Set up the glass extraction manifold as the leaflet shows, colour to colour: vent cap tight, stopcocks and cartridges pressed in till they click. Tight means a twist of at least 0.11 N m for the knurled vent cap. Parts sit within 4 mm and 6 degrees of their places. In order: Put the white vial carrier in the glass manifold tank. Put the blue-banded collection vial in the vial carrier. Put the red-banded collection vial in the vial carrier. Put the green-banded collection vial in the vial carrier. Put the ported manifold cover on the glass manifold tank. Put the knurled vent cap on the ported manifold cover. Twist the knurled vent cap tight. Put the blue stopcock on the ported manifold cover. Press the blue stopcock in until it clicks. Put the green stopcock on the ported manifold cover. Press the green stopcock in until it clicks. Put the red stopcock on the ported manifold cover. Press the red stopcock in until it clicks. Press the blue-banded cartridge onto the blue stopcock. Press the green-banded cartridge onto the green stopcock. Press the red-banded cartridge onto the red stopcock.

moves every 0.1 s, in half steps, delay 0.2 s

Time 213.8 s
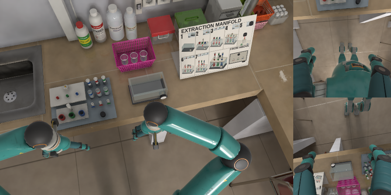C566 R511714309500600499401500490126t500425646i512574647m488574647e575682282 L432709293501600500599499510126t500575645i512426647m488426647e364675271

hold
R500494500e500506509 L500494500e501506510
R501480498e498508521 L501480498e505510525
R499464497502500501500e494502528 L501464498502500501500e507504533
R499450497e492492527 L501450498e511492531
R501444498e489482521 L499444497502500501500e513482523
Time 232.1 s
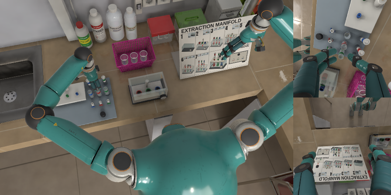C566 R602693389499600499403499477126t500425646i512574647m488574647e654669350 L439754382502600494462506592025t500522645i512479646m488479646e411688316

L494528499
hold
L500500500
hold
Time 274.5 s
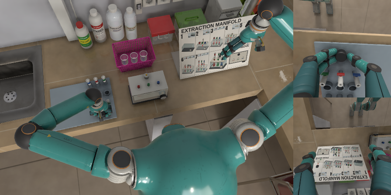C566 R602693389499600499403499477126t500425646i512574647m488574647e654669349 L448782353501600500402500478022t500520645i512480646m488480646e404691302

Lt500495498i500504499m500504499
Lt500490495i500507497m500507497
Lt500487495i500510497m500510497
Lm500509497
Li500510497m500510497
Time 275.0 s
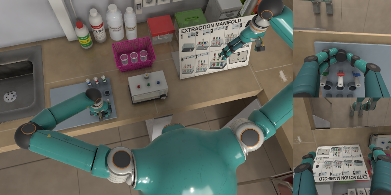C566 R602693389499600499403499477126t500425646i512574647m488574647e654669349 L448782353500600500402500478019t500518645i512481646m488482646e404691302

hold
hold
L500474500
L502444501
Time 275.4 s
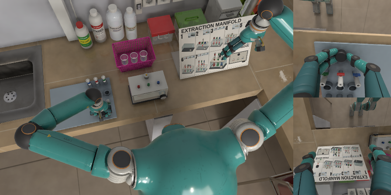C566 R602693389499600499403499477126t500425646i512574647m488574647e654669349 L448782353500600500402500478019t500518645i512482646m488482646e404691302

L505416503
L507402504
L515396510
L525398518e511466508
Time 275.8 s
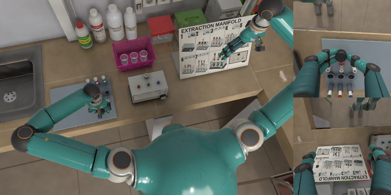C566 R602692389499600499403499477126t500425646i512574647m488574647e654669349 L448769354500600500402500478019t500518645i512482646m488482646e404687298

L538406530e519466533
L555418541
L570444551
L581470560
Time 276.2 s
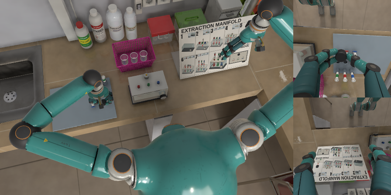C566 R602692388499600499403499477126t500425646i512574647m488574647e654669349 L455748359500600500402500478019t500518645i512482646m488482646e406680300

L587486565
L588496568
L588500568e566496588
L589500566e574492581
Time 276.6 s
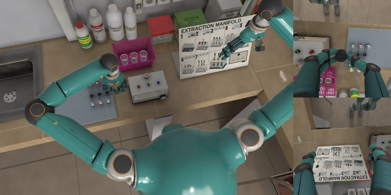C566 R602693389499600499403499477126t500425646i512574647m488574647e654669349 L472742372500600499402500478019t500518645i512482646m488482646e415678319

L587500565e577500576
L587500565
L583504561502500501500
L575506554
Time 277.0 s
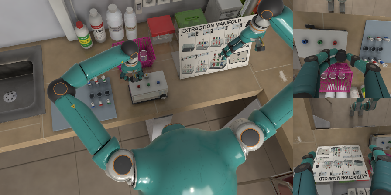C566 R602693389499600499403499477126t500425646i512574647m488574647e654669349 L491742386500600499402500478019t500518645i512482646m488482646e431677337

L553516537
L529520522
L510514510
hold
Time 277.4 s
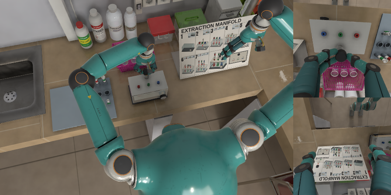C566 R602693389499600499403499477126t500425646i512574647m488574647e654669349 L505744396500600499402499478019t500518645i512482646m488482646e447679348

hold
hold
L497512496501500498500
L497526494
L497526494501500498500
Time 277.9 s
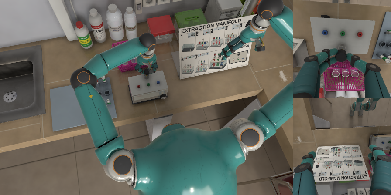C566 R602692389499600499403499477126t500425646i512574647m488574647e654669349 L506745397500600500402500478019t500518645i512482646m488482646e448680349

L498518499501504498500
L499510502498522499500
L499506502498546499500
L501502503500576500500
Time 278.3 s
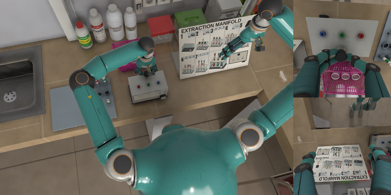C566 R602692389499600499403499477126t500425646i512574647m488574647e654669349 L505750396501600501402501479019t500518645i512482646m488482646e446683349

L500502504500598500500
L500502504498608499500
L500502504498610499500
L502502505500610500500
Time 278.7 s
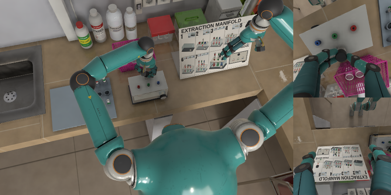C566 R602693389499600499403499477126t500425646i512574647m488574647e654669349 L505750396502600499404502529018t500518645i512482646m488482646e446685350

L503502504501610498500e504504502
L503502504501610498500
L504502505500610500500
L505502503498610499500
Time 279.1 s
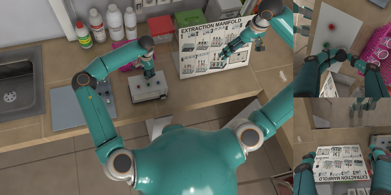C566 R602692389499600499403499477126t500425646i512574647m488574647e654669349 L506750397502600498455502589018t500518645i512482646m488482646e447688351

L505502503498610499500
L506502501501610498500
L506502501501610498500
L504502500500610500500t500490496i500511496
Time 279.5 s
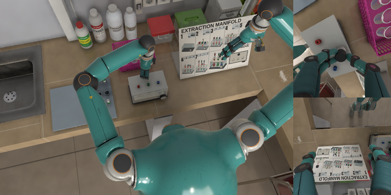C566 R602693388499600499403499477126t500425646i512574647m488574647e654669349 L506750397501600497534503594018t500517645i512481646m488482646e448690351

L504502500500610500500
L504502497498610499500
L504502497499610497500
L504502497499610497500
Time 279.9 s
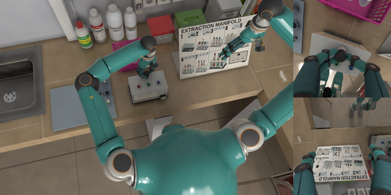C566 R602692388499600499403499477126t500425646i512574647m488574647e654669349 L507750397499600498592502540018t500517645i512481646m488482646e448692352

L504500497501610498500
L502502496500612500500
L502502496498612499500
L502502496498610499500e496500498
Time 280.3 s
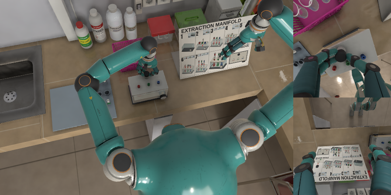C566 R602692389499600499403499477126t500425646i512574647m488574647e654669349 L507750396499600499592501461018t500517645i512481646m488482646e448694352

L502502496499610497500
L499500497499610497500
L499502497498610499500
L499502497498610499500
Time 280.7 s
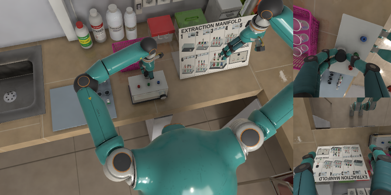C566 R602692389499600499403499477126t500425646i512574647m488574647e654668349 L507750396499600500534501406018t500517645i512481646m488482646e447694352

L499502497498606499500
L498502499500588500500
L500502500500564500500
L500502500500534500500
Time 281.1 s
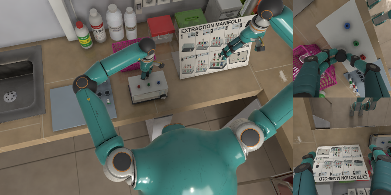C566 R602693389499600499403499477126t500425646i512574647m488574647e654669349 L506750395500600500457501410018t500517645i512481646m488482646e445696351

L500500500498512499500
hold
hold
Lt500492498i500508498m500507498
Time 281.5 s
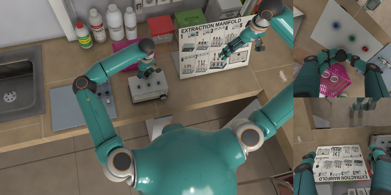C566 R602693389499600499403499477126t500425646i512574647m488574647e654669349 L506750396501600501432501427018t500518645i512482646m488482646e445696351

Lt500497499i500503499m500502499
Lt500501500i500499500m500499500
L501502498t500502500i500498500m500498500
Lt500503500i500497500m500497500
Lt500503500i500497500m500497500
hold
Lt500502500i500499500m500498500
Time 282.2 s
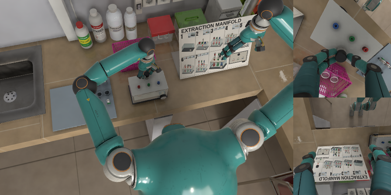C566 R602693389499600499403499477126t500425646i512574647m488574647e654669349 L506751395501600500432501427024t500520645i512479646m488480646e445697351

L499500502500496500500t500502500
L501498503499478502500
L504496502499454502500i500499500
L504498502500424500500t500501500
L502500501500402500500e502490501
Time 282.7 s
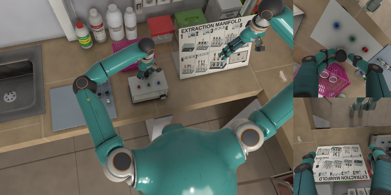C566 R602692389499600499403499477126t500425646i512574647m488574647e654668349 L506751396501600500437500423029t500524645i512477646m488477646e445696351

L502500501500392500500
L502500501500392500500
L504498502502392501500
L504500502502390501500
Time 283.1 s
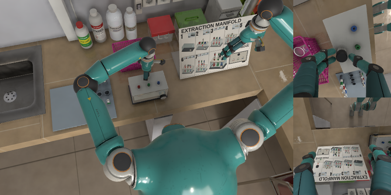C566 R602693389499600499403499477126t500425646i512574647m488574647e654669349 L507750396500600499498499400031t500524645i512476646m488477646e446695352

L502500501500390500500
L499502502500390500500
L501500503501390503500
L501500503501390503500e504486500
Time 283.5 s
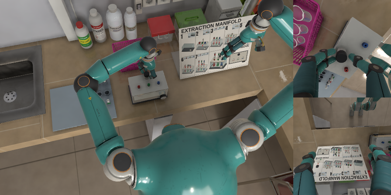C566 R602692389499600499403499477126t500425646i512574647m488574647e654669349 L507750396500600499571499429031t500524645i512476646m488477646e447694352

L499500502500390500500
L498500504500390500500
L499500502502390501500
L499500502502390501500
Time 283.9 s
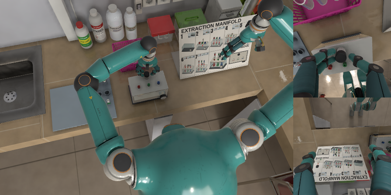C566 R602693389499600499403499477126t500425646i512574647m488574647e654669349 L507750397500600499600500503031t500524645i512476646m488477646e447692352

L497500501502390501500
L497500501500390500500
L497500501500392500500e501486498
L497500501500392500500
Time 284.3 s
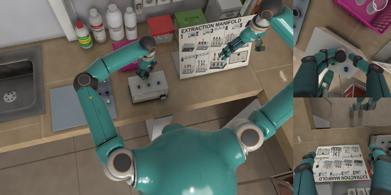C566 R602692389499600499403499477126t500425646i512574647m488574647e654669349 L507750397500600499566501575031t500524645i512476646m488477646e447691351

L498500499501390503500
L498500499501390503500
L498500499502390501500
L496500498500390500500
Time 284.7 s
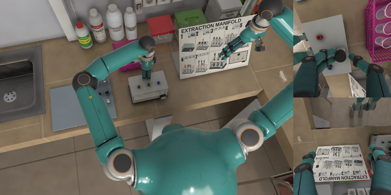C566 R602692389499600499403499477126t500425646i512574647m488574647e654669349 L506750397500600499492501600031t500524645i512476646m488477646e447688351

L497500496500390500500
L499500497500390500500
L502500496502390501500e502482496
L501500498502394501500
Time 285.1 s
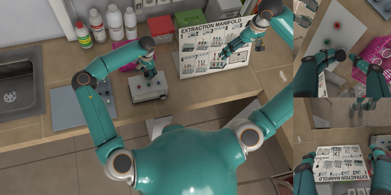C566 R602692389499600499403499477126t500425646i512574647m488574647e654669349 L506750397501600499422501562031t500524645i512476646m488477646e447686350

L499500497500414500500
L501500498500438500500t500496500i500504500m500504500
L500498500500466500500t500495500m500505500
L500500500i500504500
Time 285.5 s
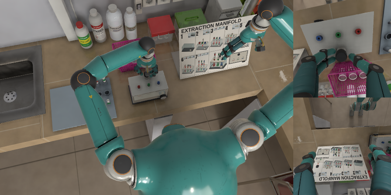C566 R602693389499600499403499477126t500425646i512574647m488574647e654669349 L506750396501600499400501493031t500524645i512476646m488477646e447684350

L500500500500498500500t500495500i500505500m500505500
Lt500498500m500502500
Lt500499500i500501500m500501500
Lt500495498i500503499m500504499
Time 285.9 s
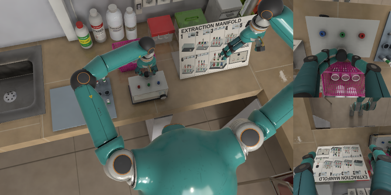C566 R602693389499600499403499477126t500425646i512574647m488574647e654669349 L506750396501600500403500477021t500520646i512481647m488481647e447683350

Lt500490496i500506497m500508497
L500502500500504500500t500486494i500509496m500511496
L500502500500522500500t500487495i500509497
L499500502498546499500
L499500502498576499500
L499500502500598500500
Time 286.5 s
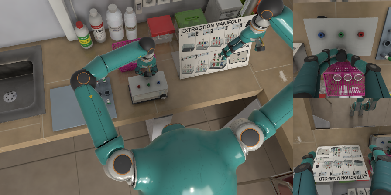C566 R602692389499600499403499477126t500425646i512574647m488574647e654669349 L506750396501600500401501489019t500518645i512482646m488482646e447683350

L501500503500608500500
L501500503500610500500
L501500503498610499500
L501500503498610499500e502506501
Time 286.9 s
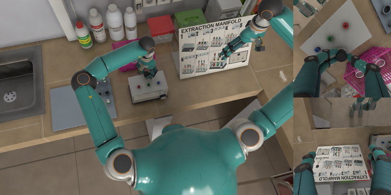C566 R602692389499600499403499477126t500425646i512574647m488574647e654669349 L506750397500600499418501557018t500518645i512482646m488482646e447686350

L501500503500610500500
L502502501500610500500
L502502501498610499500
L502500501498610499500
